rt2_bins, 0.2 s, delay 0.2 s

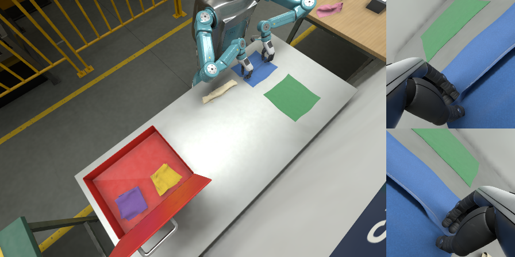R 394 -106 15, 0 0 -100, 100 2 0, 16, tips 15 29 125, 21 60 125, 4 60 125. L 391 93 15, 0 -1 -100, -100 -2 0, 10, tips 15 -32 125, 21 -57 126, 4 -57 125. Base. Camera 839 -872 1039, -32 21 -92, 63 78 -4

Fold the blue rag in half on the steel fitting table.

0 128 128 128 128 128 128 250 128 130 128 128 126 128 128 126 128 128 128 128 128 128 128 255 128 126 127 128 131 127 128 130 128 128 128 128
